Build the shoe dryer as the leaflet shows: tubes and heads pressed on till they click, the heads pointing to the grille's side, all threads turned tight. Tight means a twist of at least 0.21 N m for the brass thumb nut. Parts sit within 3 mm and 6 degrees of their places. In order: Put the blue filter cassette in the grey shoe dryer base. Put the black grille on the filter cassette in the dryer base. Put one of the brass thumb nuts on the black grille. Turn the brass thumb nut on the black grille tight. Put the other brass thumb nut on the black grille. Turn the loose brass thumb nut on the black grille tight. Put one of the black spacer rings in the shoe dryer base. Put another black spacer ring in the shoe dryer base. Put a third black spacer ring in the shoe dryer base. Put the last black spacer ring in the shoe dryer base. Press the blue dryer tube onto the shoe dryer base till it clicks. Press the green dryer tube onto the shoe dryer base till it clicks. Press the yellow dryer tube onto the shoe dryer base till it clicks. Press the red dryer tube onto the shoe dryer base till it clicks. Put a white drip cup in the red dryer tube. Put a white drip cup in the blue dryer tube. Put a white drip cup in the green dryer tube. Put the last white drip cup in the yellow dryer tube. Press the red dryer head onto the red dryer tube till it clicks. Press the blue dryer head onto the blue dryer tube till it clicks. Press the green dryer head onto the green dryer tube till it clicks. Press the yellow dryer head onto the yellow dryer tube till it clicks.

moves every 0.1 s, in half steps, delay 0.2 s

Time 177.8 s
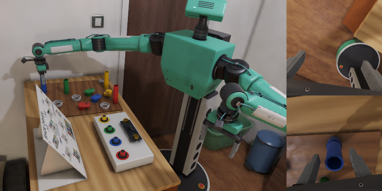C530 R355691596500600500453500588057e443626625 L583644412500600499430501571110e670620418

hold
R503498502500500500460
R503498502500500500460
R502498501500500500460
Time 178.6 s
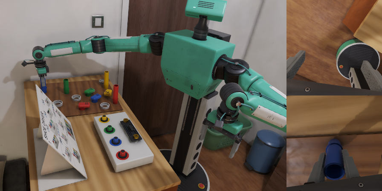C530 R355695596501600500453500588030e443627624 L583644412500600499430501571110e670620418

R504498500
hold
hold
hold
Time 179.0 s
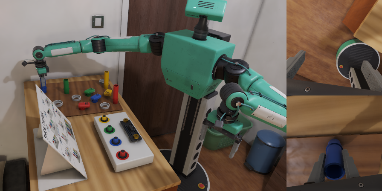C530 R355694596500600500453500588030e443627624 L583643412500600499430501571110e670620418

hold
hold
R504496500
hold
R503496499
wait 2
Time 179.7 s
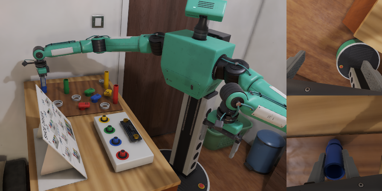C530 R355694596500600500453500588030e443627625 L583644412500600499430501571110e670620418

R514478492
R527458479
R546458460
R564470443e508482533
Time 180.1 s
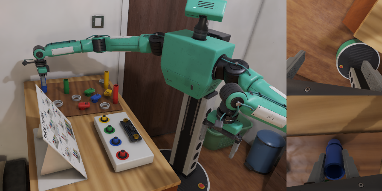C530 R356693595500600500453500588030e443627626 L583644412500600499430501571110e670620418

R574476435501500498500e507486526
R577476430
R578478428500500500500
R578478428
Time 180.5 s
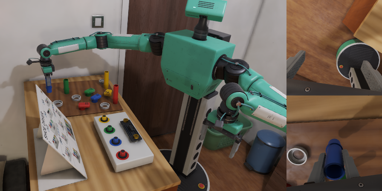C530 R368686584500600500453500588030e446623634 L583643412500600499430501571110e670620418

R578478428
R579478427
R579480427
R578482428e490504478
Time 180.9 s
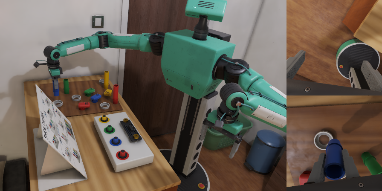C530 R386681566499600500453499588030e447623637 L583644412500600499430501571110e670620418

R578482428500498500500e490504475
R578482428e489506469
R579484427e487510461
R576484427e485510455
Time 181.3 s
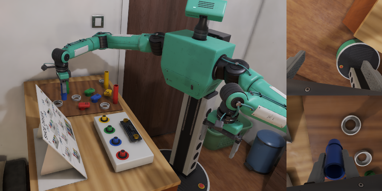C530 R403677549500600500452499588030e445623634 L583644412500600499430501571110e670620418

R576486427
R575486429
R578486428
R578486428
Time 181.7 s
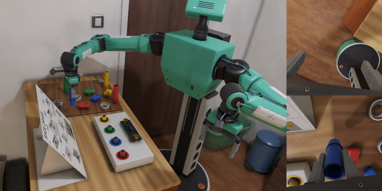C530 R420674533500600500452500588030e443625625 L583644412500600499430501571110e670620418

R577488430
R578490428
R578490428499500502500e494510423
R575490429
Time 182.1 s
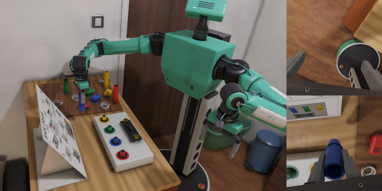C530 R437672517500600500452500588030e440629611 L583644412500600499430501571110e670620418

R578492428
R578494428
R576494427
R575494429e512500409
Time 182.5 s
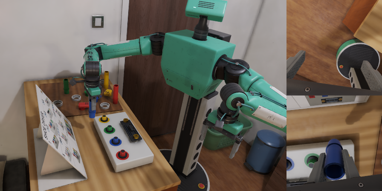C530 R454671500500600500452500588030e440632593 L583644412500600499430501571110e670620418

R577494430e510478412
R577496430498498499500e516478411
R573498432
R570502438
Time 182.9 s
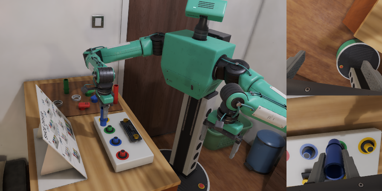C530 R470670484500600501452499588030e442631574 L583644412500600499430501571110e670620418

R557510451
R538516465
R520512484
hold
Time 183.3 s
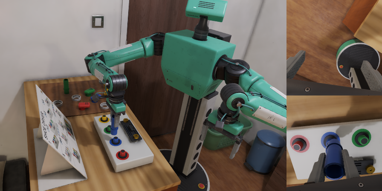C530 R484671471500600501451500587030e448631557 L583644412500600499430500571110e670620418

hold
R500498504499500502500
hold
hold
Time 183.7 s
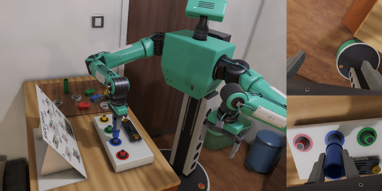C530 R485673470500600500452500587030e449632554 L583644412500600499430501571110e670620418

hold
hold
R498498503
R497498505
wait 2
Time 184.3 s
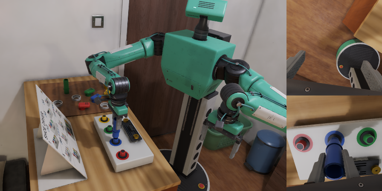C530 R485673470500600500452500587030e449632554 L583644412500600499430500571110e670620418

hold
R502506504
R504512505
R504514505
R502512504
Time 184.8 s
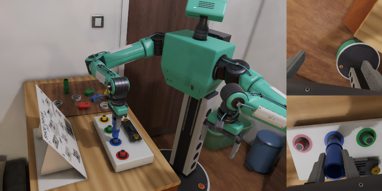C530 R485673470500600500452500587030e449633555 L583644412500600499430500571110e670620418

R501514503
R499516502
R501518503
R501520503
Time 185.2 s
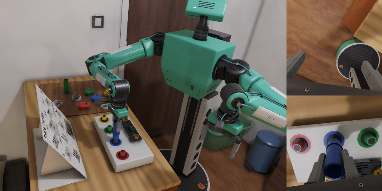C530 R486677470500600500452500587030e449635555 L583644412500600499430500571110e670620418

R501518503
R501518503
R501520503
R501524503
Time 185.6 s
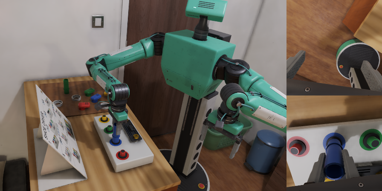C530 R486681470500600500452500587030e450637555 L583644412500600499430500571110e670620418

R501528503
R501530503
hold
hold
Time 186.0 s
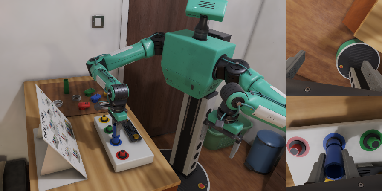C530 R486681470500600499451501587030e450637556 L583643412500600499430501571110e670620418

hold
R501516503e501500498
R501504503
R502498504
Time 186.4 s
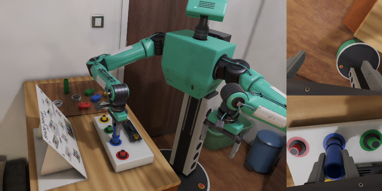C530 R486681470500600499451501587030e450637556 L583644412500600499430500571110e669620418

R503494502
hold
hold
hold
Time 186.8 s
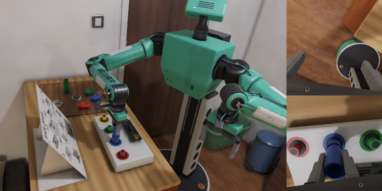C530 R485681470501600499452501587030e449636556 L583644412500600499430501571110e670620418

hold
R503494502502500501518
hold
hold
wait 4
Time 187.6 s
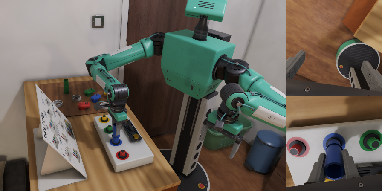C530 R485681470500600500452501587030e450636556 L583644412500600499430501571110e670620418

hold
hold
hold
hold
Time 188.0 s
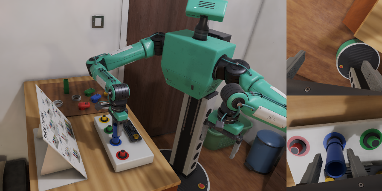C530 R486681470500600500452500587048e450636555 L583644412500600499430500571110e670620418

hold
R500468504
R497436505
R494422510e488452497
R488430519500500500508e479438511
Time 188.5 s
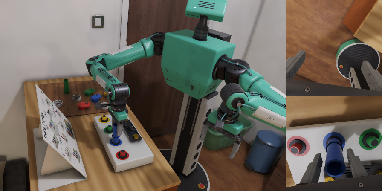C530 R486678470500600500452500587048e449635555 L583644412500600499430500571110e670620418

R472454541e474450533
R455480564
R442496582500498500500
R435504589
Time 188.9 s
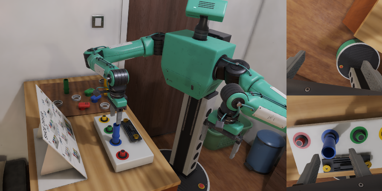C530 R483664474500600500451500587056e445624559 L583644412500600499430500571110e670620418

R434508591
R436510590
R436510590501498498500e489494604
R436508590e495490603
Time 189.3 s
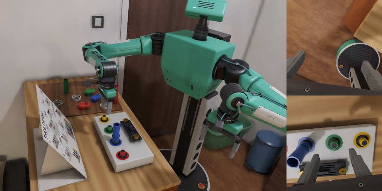C530 R469665493500600500451500587056e439624580 L583644412500600499430500571110e670620418

R436508590e501490600
R436510590
R438510588
R436510590500498500500
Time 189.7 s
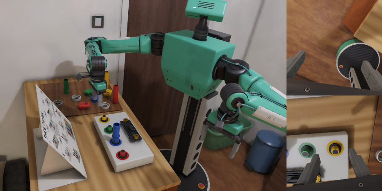C530 R455667512500600500450500586056e438623603 L583644412500600499430500571110e670620418

R436510590
R436508587
R436508587
R438510588503498499500
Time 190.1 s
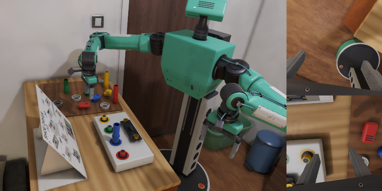C530 R441670532500600499449501586056e442620625 L583644412500600499430500571110e670620418

R438510588
R437510586
R436508587500500500500
R438508588
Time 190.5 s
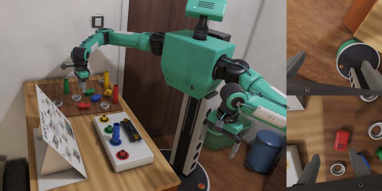C530 R426672551500600500448500586056e448617641 L583644412500600499430501571110e670620418

R438508588500498500500
R438510588
R438510588
R437510586
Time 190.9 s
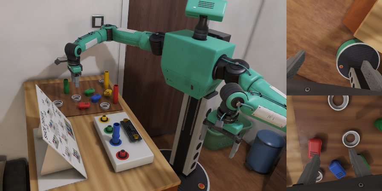C530 R414674568501600500448500585056e455613653 L583644412500600499430501571110e670620418

R437510586
R443510580500498500500
R456518562
R472522541
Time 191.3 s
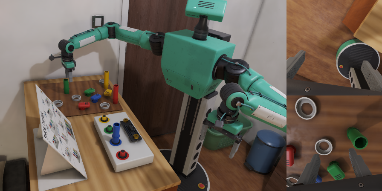C530 R398677589500600500447500585056e459610658 L583644412500600499430501571110e670620418

R486516522
R497504508
hold
hold
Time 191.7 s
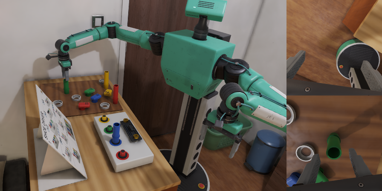C530 R390681599501600500446500584056e460610659 L583644412500600499430501571110e670620418

hold
hold
R504498498
hold
hold
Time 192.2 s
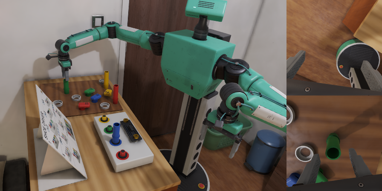C530 R390681600500600500447500585056e460610659 L583644412500600499430501571110e670620418

hold
R503528499
R504558498
R503560499
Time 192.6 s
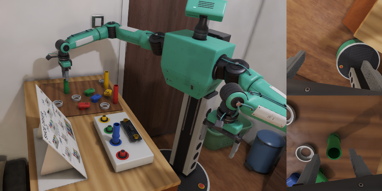C530 R391681599500600500447500585056e460610659 L583644412500600499430501571110e670620418

R503542499
R502524501
R502508501
R503500499
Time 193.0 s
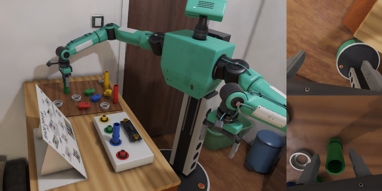C530 R391693599500600501447500584056e458613658 L583644412500600499430501571110e670620418

hold
R502498501499500502460
R502498501499500502460
R502498501500500500460
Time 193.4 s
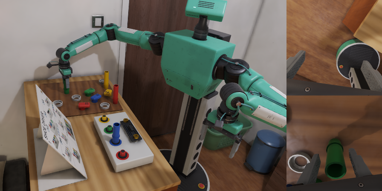C530 R391694599500600501447500585056e458613657 L583644412500600499430501571110e670620418

R502498501500500500465
hold
hold
hold
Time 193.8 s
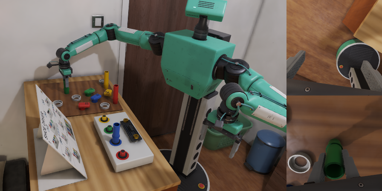C530 R390694599500600500447500585030e458613657 L583644412500600499430501571110e670620418

hold
R512476489
R523454474
R540452454
R558460435
R565470423e486500484
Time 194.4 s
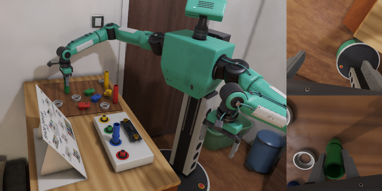C530 R393690596500600500447500585030e459612658 L583643412500600499430501571110e670620418

R567476419e483502478 Le498506499
R568478418500502500500
R568480418
R568480418
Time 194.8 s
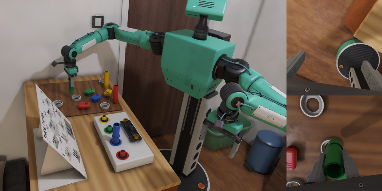C530 R406683580500600500447500585030e457612656 L583643412500600499430501571110e670620418

R567480419
R567480419
R568480418e468512442
R568480418e468514438
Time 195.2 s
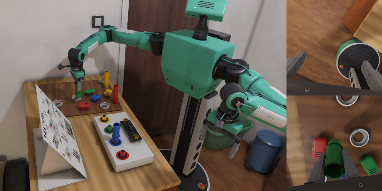C530 R420679562500600500447500585030e452615648 L583644412500600499430501571110e669620418

R568480418499502502500e470520431
R569484420e471520425
R567486419e472518416
R567486419e474516413
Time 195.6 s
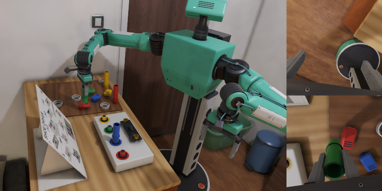C530 R435675543500600500448500585030e445619635 L583643412500600499430501571110e669621418

R568486418
R568488418
R568490418
R567490419
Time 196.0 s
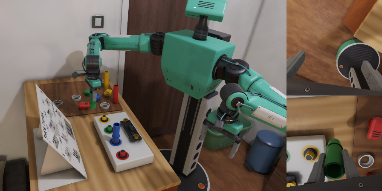C530 R450672525500600500448500586030e440622617 L583644412500600499430501571110e669620418

R567490419e498508395
R566494421499502502500e503508398
R563498426e508510404
R549506441e511512426
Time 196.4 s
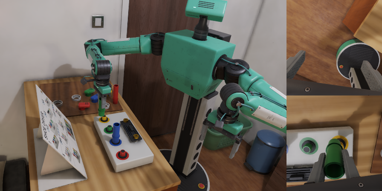C530 R465670506500600500448500586030e438625594 L583644412500600499430501571110e670620418

R534514460498500499500e511512448
R518512483
R504504498
hold
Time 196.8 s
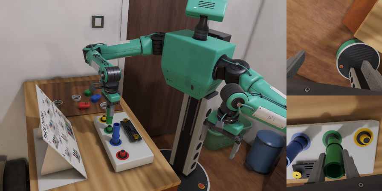C530 R475671493500600500449499586030e440628578 L583644412500600499430500571110e670620418

R501498503
hold
hold
R500498504
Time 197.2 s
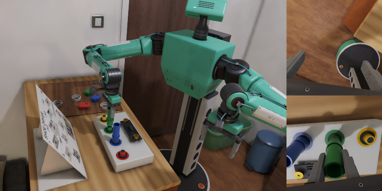C530 R476673492500600500449500586030e440628577 L583644412500600499430501571110e670620418

R499500506
hold
hold
hold
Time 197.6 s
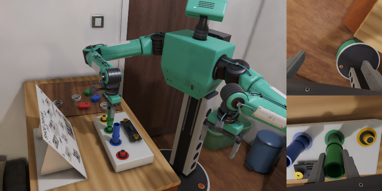C530 R476673492500600500449500586030e440628577 L583644412500600499430500571110e670620418

R501502503
R501508503
R501512503
R501512503
R501514503
